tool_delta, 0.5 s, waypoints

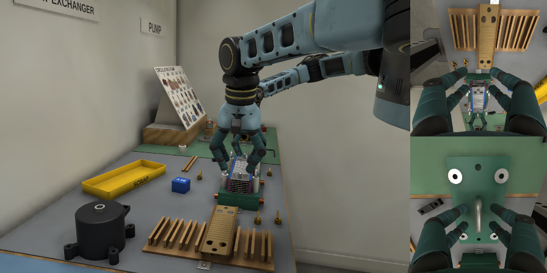R 165 333 1052, 0 100 0, 98 0 -20, 37, tips 18 -26 131, 19 28 131, -19 27 131, -19 -28 131. L 75 208 601, 4 98 17, -98 0 19, 37, tips 18 26 131, 19 -26 131, -19 -26 131, -19 27 131. Base. Camera 374, 1 25 97, 100 -3 0

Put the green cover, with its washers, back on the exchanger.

R500500515500500500483t500508500i500490500m500491500r500508500 L500500500500500500501t500500500i500499500m500500500r500500500 B500500500
